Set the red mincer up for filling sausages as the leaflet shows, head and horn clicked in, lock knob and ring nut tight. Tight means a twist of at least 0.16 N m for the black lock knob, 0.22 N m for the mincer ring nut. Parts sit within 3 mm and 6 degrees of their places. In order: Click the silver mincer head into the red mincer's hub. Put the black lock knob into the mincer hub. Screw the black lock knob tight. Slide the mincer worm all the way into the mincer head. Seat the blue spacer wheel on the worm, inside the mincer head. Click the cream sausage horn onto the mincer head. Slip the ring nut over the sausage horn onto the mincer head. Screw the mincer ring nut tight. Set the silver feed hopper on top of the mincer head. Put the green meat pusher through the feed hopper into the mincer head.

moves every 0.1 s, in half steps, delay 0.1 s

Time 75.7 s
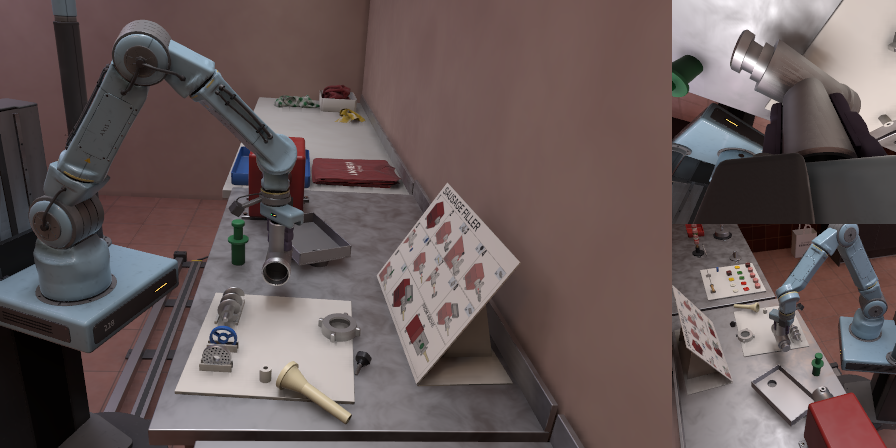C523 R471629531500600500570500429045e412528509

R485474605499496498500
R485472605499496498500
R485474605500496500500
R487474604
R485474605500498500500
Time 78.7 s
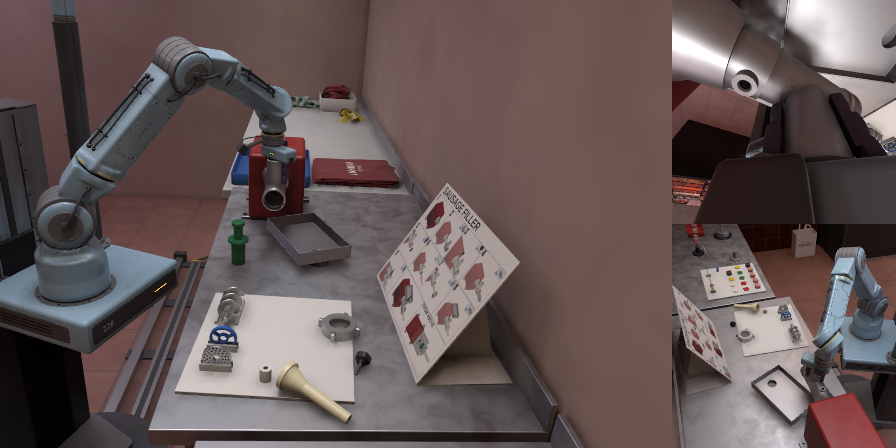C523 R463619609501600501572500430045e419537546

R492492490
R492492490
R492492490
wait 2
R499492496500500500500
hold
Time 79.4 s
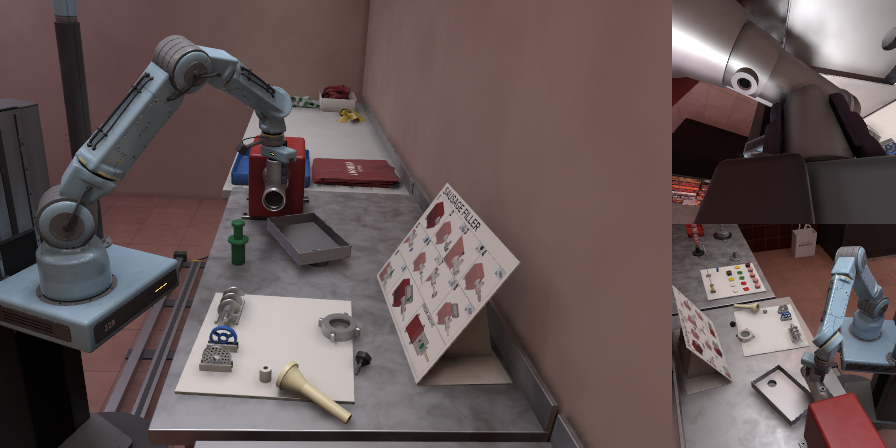C523 R462619609501600501573500432045e419537545

R499492496
hold
R499494498
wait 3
R499500498500500500519
hold
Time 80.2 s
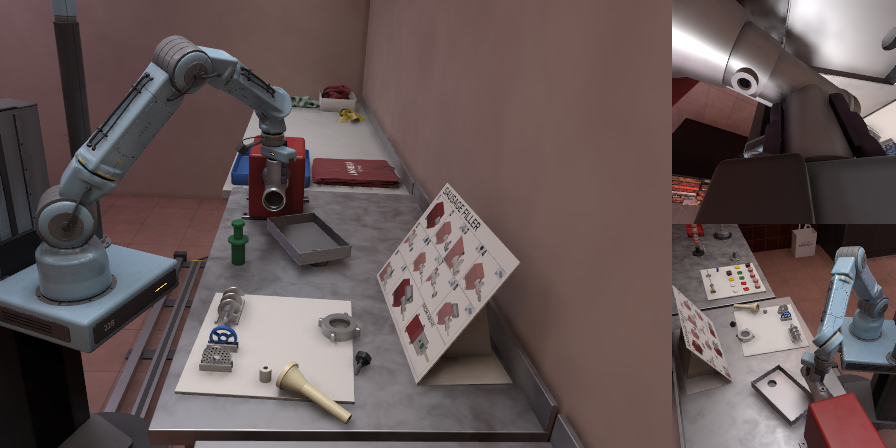C523 R462619609501600501573500432045e419537545

hold
R500500500
hold
hold
R495476498
R490448495498500501500
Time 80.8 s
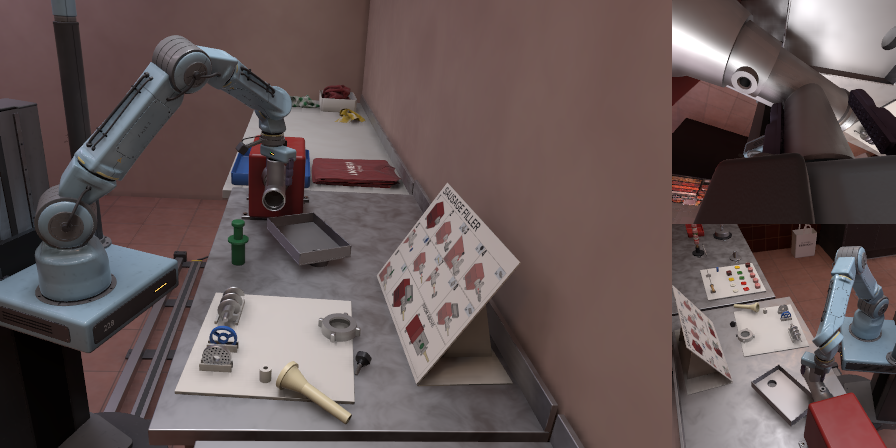C523 R462618609501600501573500432064e419537545

R492416494
R501402491498506501500
R524426452494528502500
R548464405488552502500
R563494381486564503500
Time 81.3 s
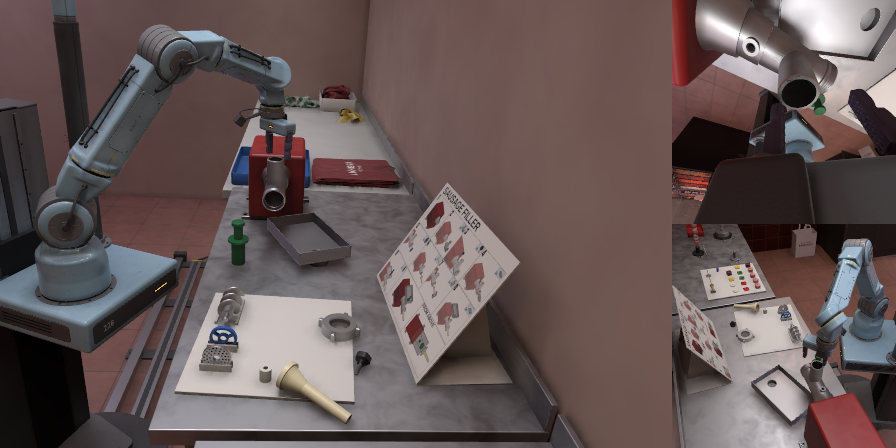C523 R464598601500600497562498422064e413531540

R564506378485568501486
R563522381484568497500
R563536381484566495500
R561546382483566493500
R560550386482566491500
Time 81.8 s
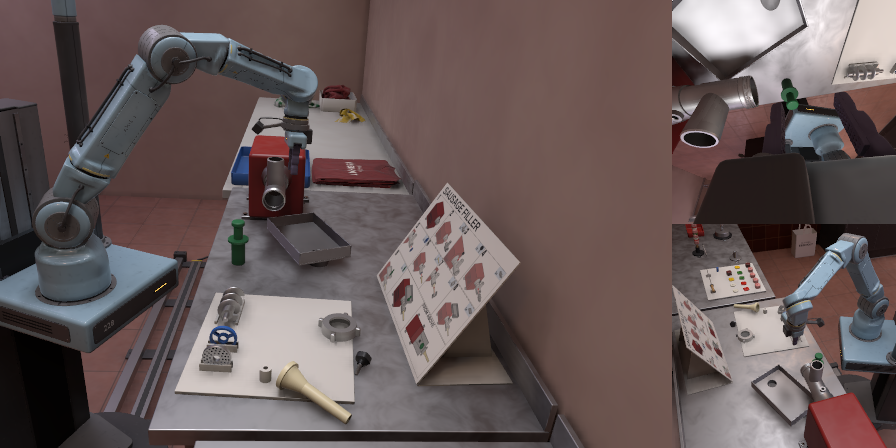C523 R481603568495599485504485401050e417532533

R560552386480566490500
R560552386480564490500
R560552386482564489500
R559550389481564488500
R557550389480562486500
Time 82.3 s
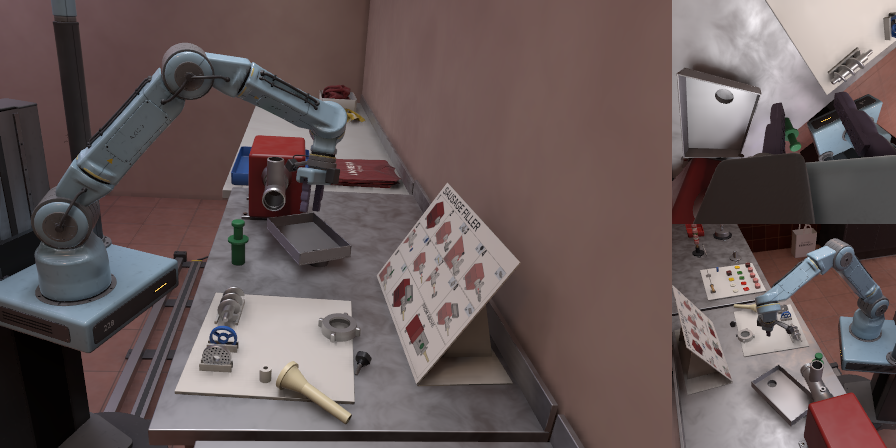C523 R496616539491596473449472419050e427539531

R558552387480562484500
R559552389479562482500
R558550391478560480500e557566474
R558550391478558478500
R559550389478558478500
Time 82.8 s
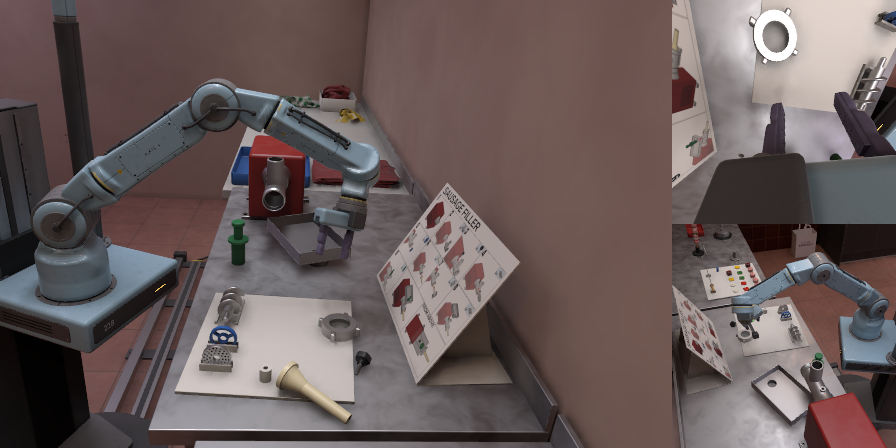C523 R514632505485591461407474475050e446560524

R556548394478556478500
R554546399478554478500
R541536422481542483500
R526526453488524489500
R518516466491518493500
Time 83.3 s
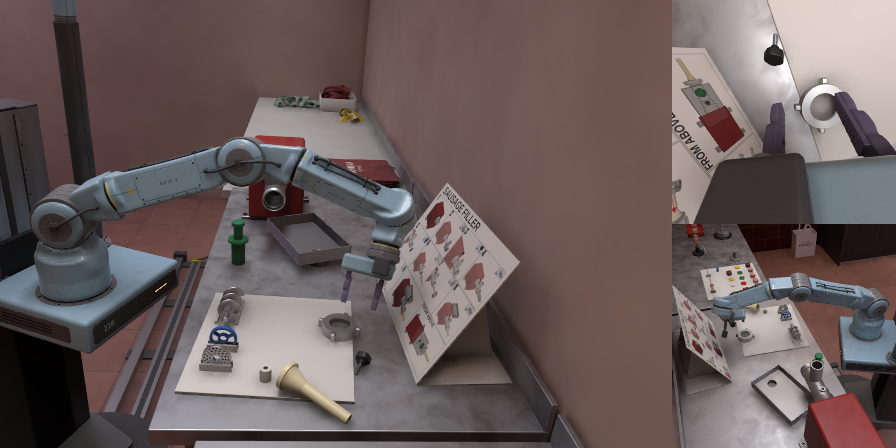C523 R527644479480585452403491524050e458585515

R518516466494518494500
R520518466494516494500
R516516467493516492500
R509524470494512494500
R501530472497506497500
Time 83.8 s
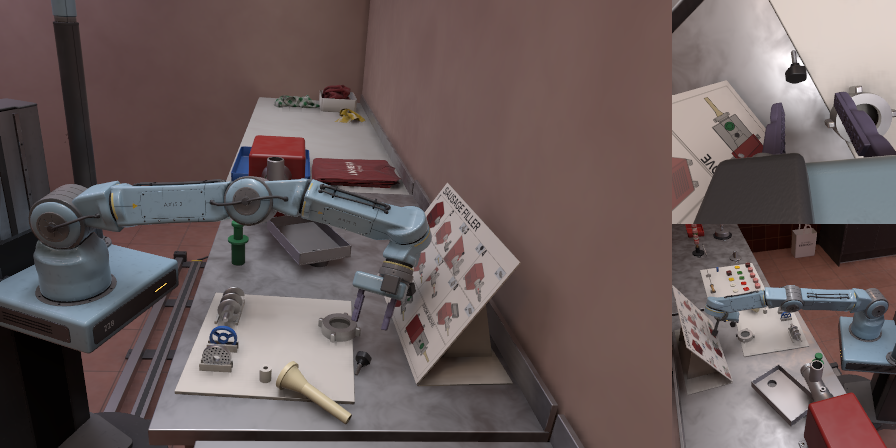C523 R531648469477583450408499540050e462603507

R500522481
R499510492500502500500
hold
hold
hold
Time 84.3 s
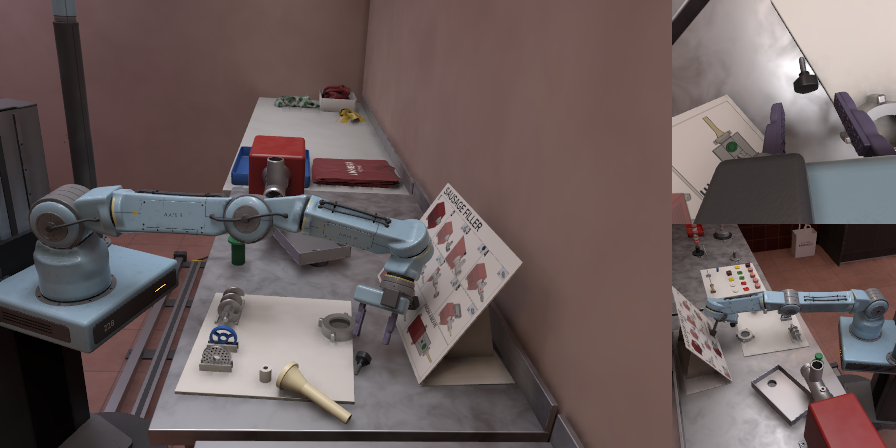C523 R531652466477583450409500542050e462607505

R491514493500498500494
R481528488
R476534487
R479536488502498499500
R483530487
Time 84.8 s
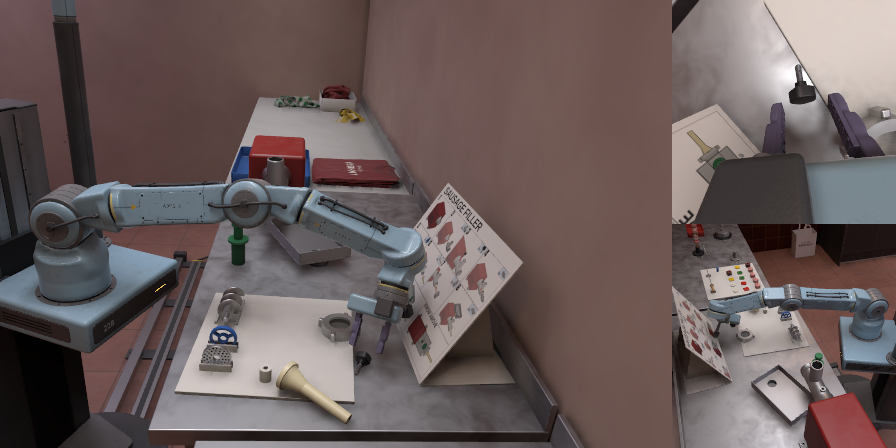C523 R528657464477583450409500541044e461598507

R487522487
R493514492
R496510495501500502460
R499510496500500500460
R499510496500500500460
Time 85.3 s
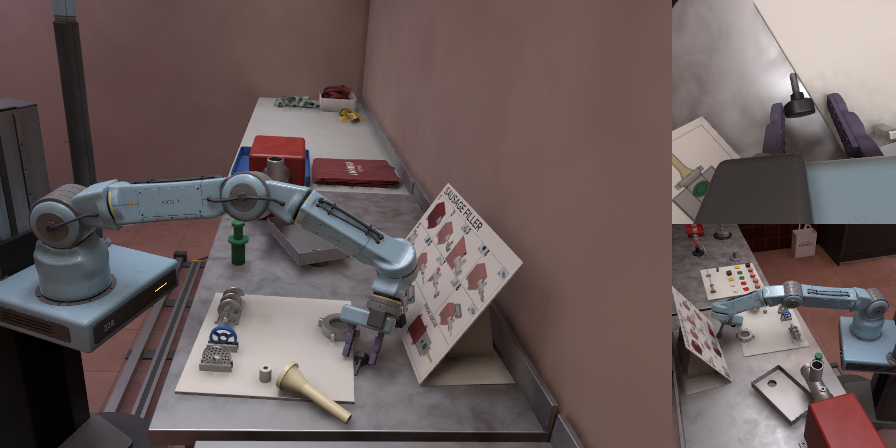C523 R525661462477584451409499541042e461595507

R501510496497500499461
R502510495
R502510495499498498500
hold
hold
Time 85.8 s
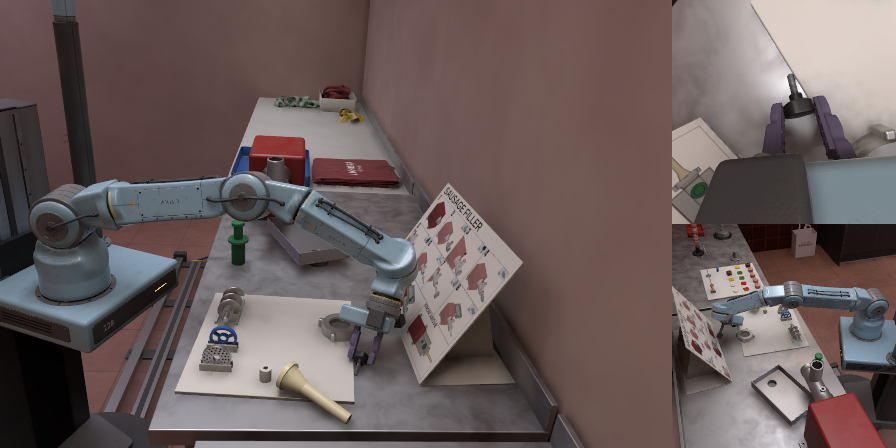C523 R525661462477584450409499541030e461595507

R502486495
R500460500500494500500
R489428529503476509500
R478412558507456521500
R469408576509442526500
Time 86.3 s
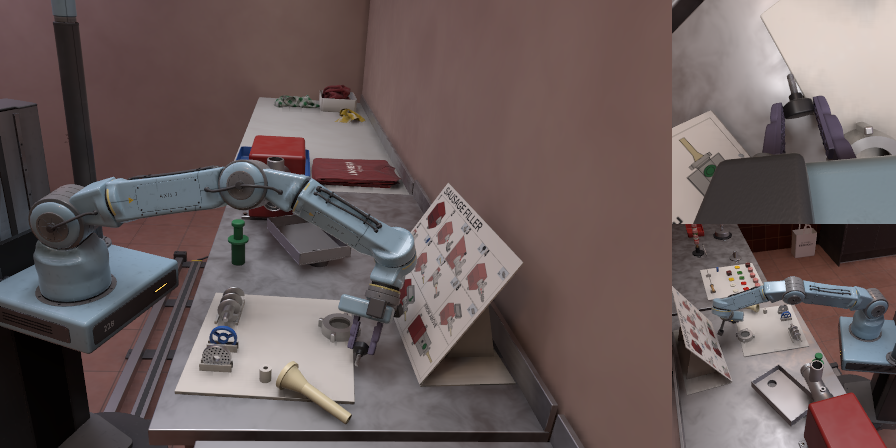C523 R523651466480584449404495528029e457580512

R465404582512436530500e448386539
R464404586511434532500e443398532
R466406586511432532500
R465406588509432531500
R465406588507434532500
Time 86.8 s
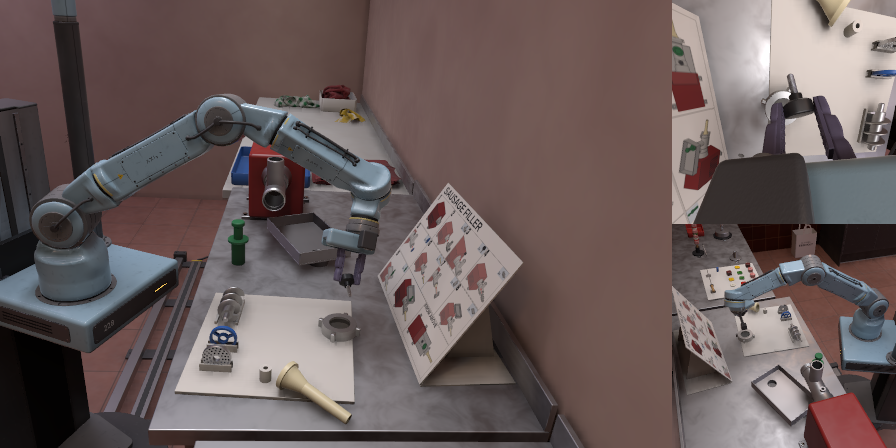C523 R515627487488584448409470472029e444557520

R465406588505434532500
R466408586505432532500
R465410588505430532500
R462414593503430533500
R459428601501428534500
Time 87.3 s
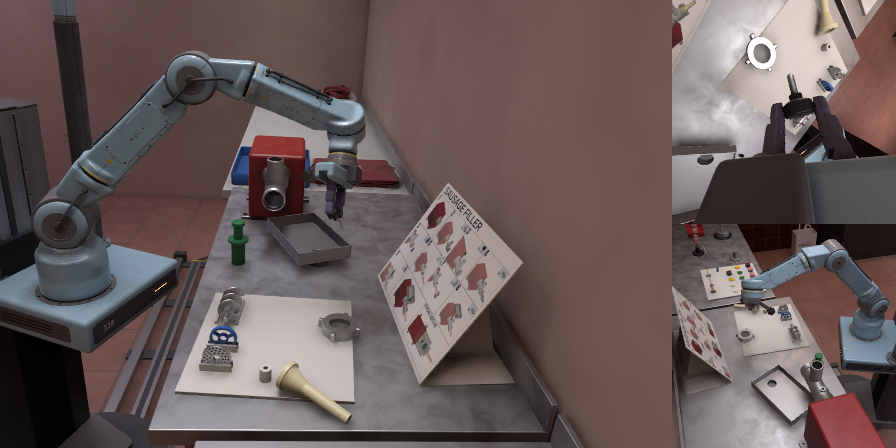C523 R505601511498585447457452424029e428539528

R457442608498426532500
R454460613497426533500
R452476618495430534500
R451490621494432532500
R451496621493432530500
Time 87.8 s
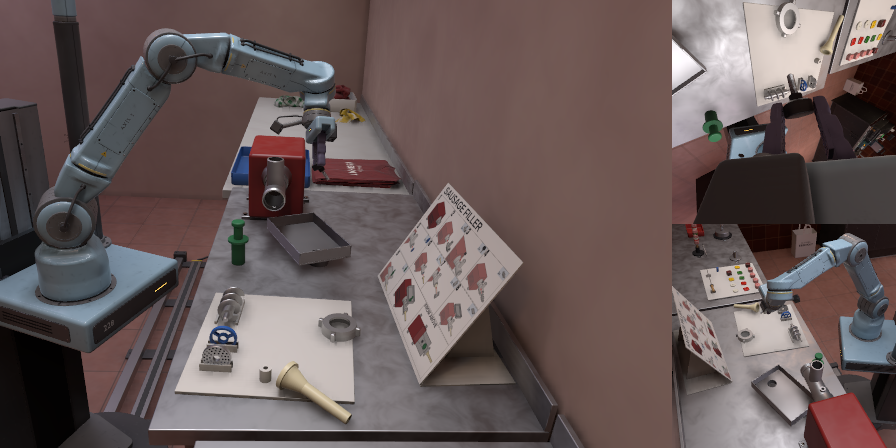C523 R493587542508585447530448420029e415532537

R449500623491430530500
R449502623490432531500
R449502623488432532500
R451500621487434530500
R451500621487434530500
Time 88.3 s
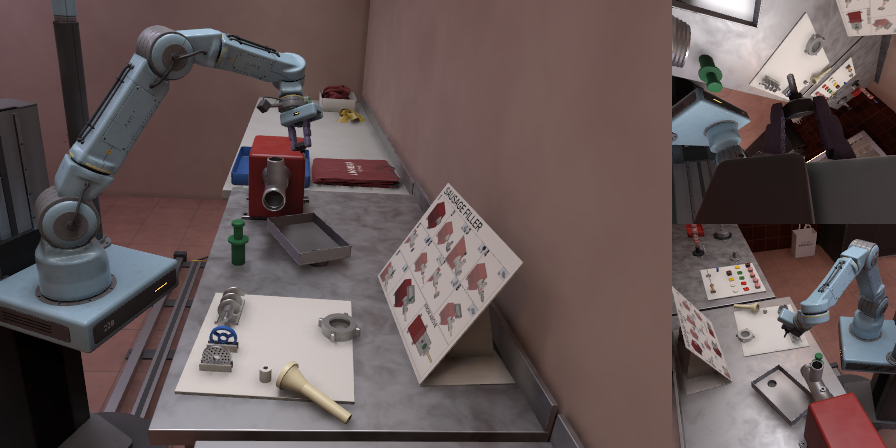C523 R478587579519583448588462470029e409533552

R451504621485434531500
R452512618485432529500
R454526613483432529500
R462556593483436529500
R475582564485448524500
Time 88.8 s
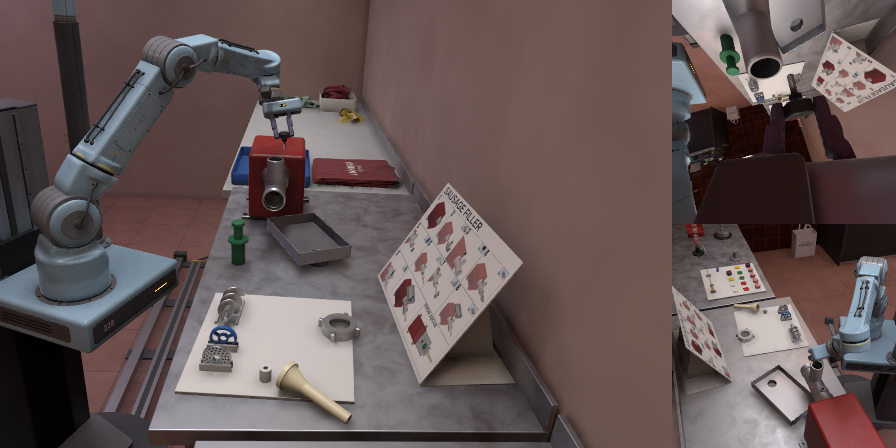C523 R466590609527582450595486529029e408540567

R488574532490468514500
R495550510498488505500
R498528501
R502512499
hold
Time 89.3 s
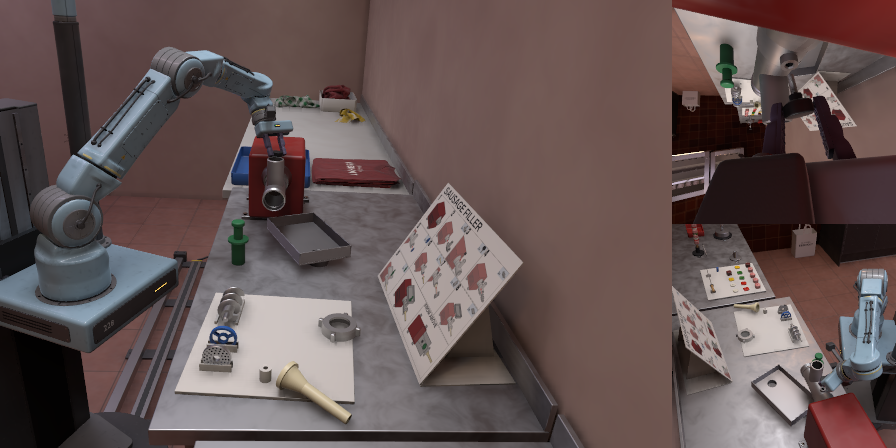C523 R462605618530582451585500553029e410546572

R500500500
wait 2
R499502498499500498500
R499506498500500494500
R499508496503500490500
R497510497504500492500
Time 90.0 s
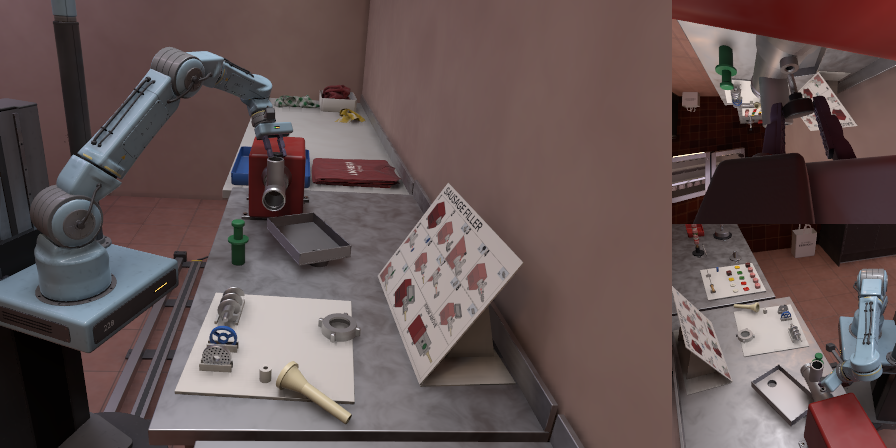C523 R462607618533581451585498553029e409545572

R497510497
R500512500499500498500e508504497
R500512500499500498500
R500512500
R499512498
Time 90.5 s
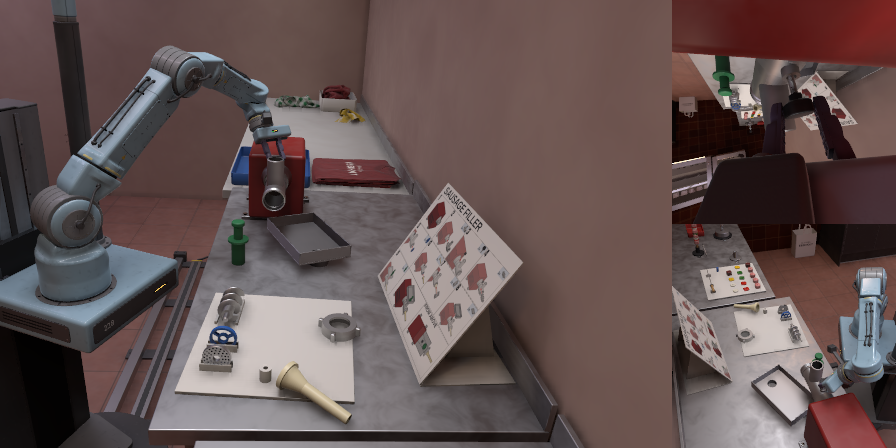C523 R462609618536580453584494553029e410545571

R499512498
R499512498
R499512498
R499510498
R500506500
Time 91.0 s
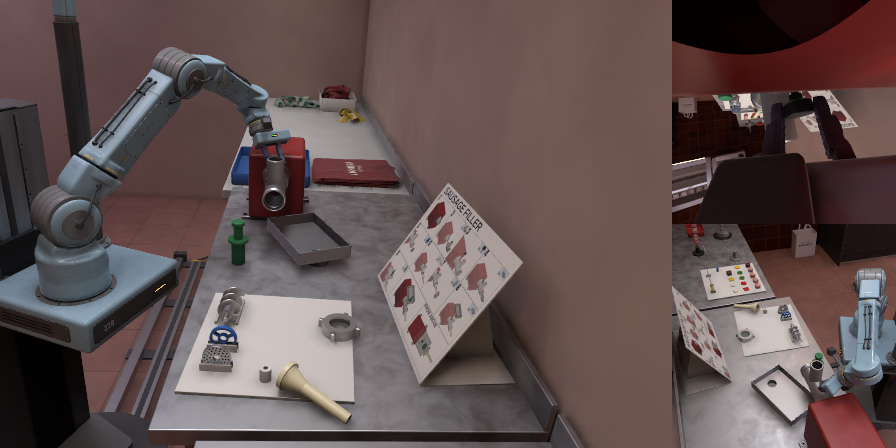C523 R462613617536580453584494553030e411546571

hold
R500500500500500500500
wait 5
R500500500500500500513
hold
hold
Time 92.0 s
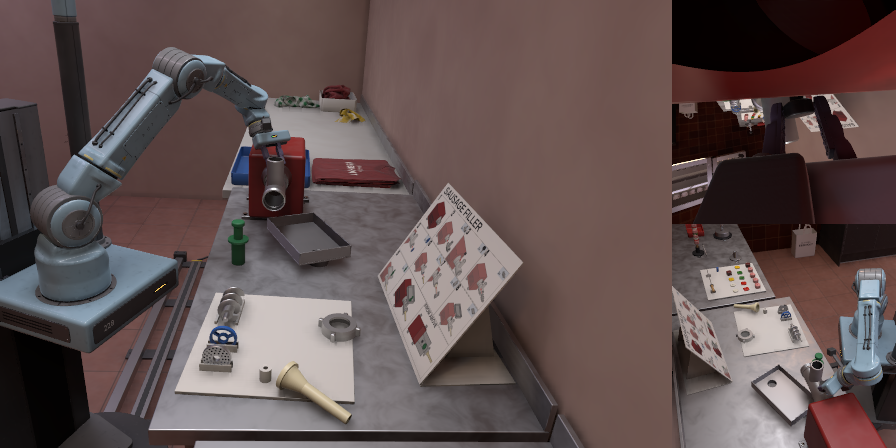C523 R462613617536580453584494553037e411546571

hold
hold
hold
R501508496506500504500
R499514492513498513500
R497512492526498521500
